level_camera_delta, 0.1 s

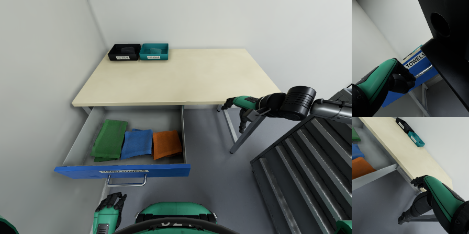R 227 397 317, -3 100 6, -35 -7 94, 96, tips 15 -12 123, 21 106 124, 4 106 125, -13 107 122, -28 105 102. L -209 586 68, -1 70 72, -1 72 -70, 0, tips 14 -40 124, 22 -49 125, 4 -50 125, -13 -51 121, -27 -53 110. Base. Head 0 44. Camera 1297, 0 77 63, 100 0 0

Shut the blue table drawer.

R505500503501504500499t500500500i500500500m500500500r500500500l500500501 L500525504499500500500t500496498i500499500m500500500r500500500 B500500500 E500500
